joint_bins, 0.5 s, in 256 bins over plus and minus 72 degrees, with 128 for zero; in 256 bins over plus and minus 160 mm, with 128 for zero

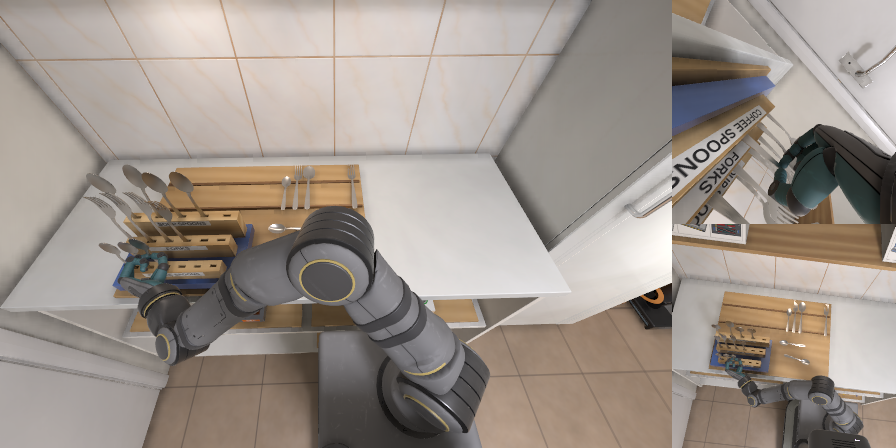R joints -50 38 36 106 36 -68 -129, 302 525 131, 99 12 -1, -12 99 3, 0, tips 15 30 89, 16 45 91, 6 37 56. Torso joints 451. Base. Head -2 53. Camera 13 157 594, 60 -2 -80, -3 -100 0

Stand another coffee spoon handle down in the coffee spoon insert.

130 131 130 128 127 127 129 0 128 128 128 128 128 128 128 128 128 128 128 128 128 128 128
